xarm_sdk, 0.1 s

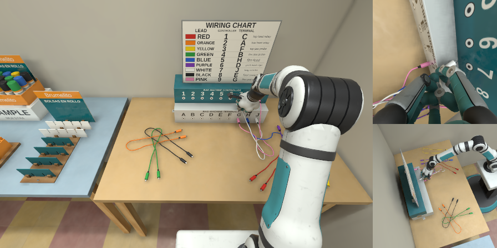R 730 -109 956, 43 5 -90, 38 -92 13, 18, tips 0 24 107, 12 -1 146, 11 14 149, 4 -8 127, 23 9 81. Base. Head 0 45. Camera 24 186 1557, 71 0 -71, 0 -100 0
arm.set_servo_cartesian([729.8, -108.6, 955.5, 171.7, -24.2, 25.7])
arm.set_gripper_position(95)
arm.move_thumb(0.0, 23.6, 107.3)
arm.move_index(12.0, -1.0, 146.4)
arm.move_middle(11.3, 14.2, 148.6)
arm.move_ring(4.3, -7.6, 126.5)
arm.move_little(22.8, 9.4, 81.0)
base.move(0.0, 0.0, 0.0)
head.move(0.1, 45.0)

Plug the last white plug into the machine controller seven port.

arm.set_servo_cartesian([729.7, -108.3, 964.3, 172.8, -20.7, 24.3])
arm.set_gripper_position(114)
arm.move_thumb(0.0, 27.6, 100.1)
arm.move_index(11.0, -6.0, 146.8)
arm.move_middle(4.8, 7.2, 145.6)
arm.move_ring(9.9, -13.8, 115.8)
arm.move_little(20.1, 6.8, 93.4)
